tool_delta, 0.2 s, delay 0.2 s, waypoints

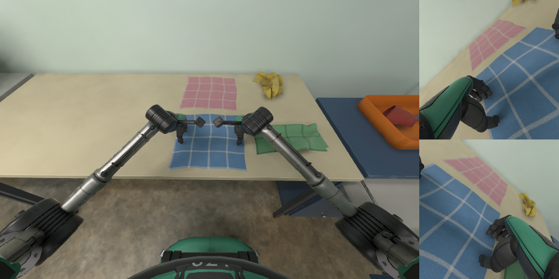R 115 489 391, 0 100 0, 5 0 100, 46, tips 15 16 124, 21 77 125, 4 77 125, -13 78 122, -28 79 109. L -110 489 399, 0 100 0, -4 0 -100, 46, tips 14 -16 125, 21 -77 125, 4 -77 125, -12 -78 122, -28 -80 109. Base. Head 0 45. Camera 1284, 0 79 61, 100 0 0

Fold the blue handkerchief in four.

R500500508501500499499t501502501i500500500m500499501r500499500l500499500 L500500508498500500501t501499500i500500500m499500501r500501500l500501500 B500500500
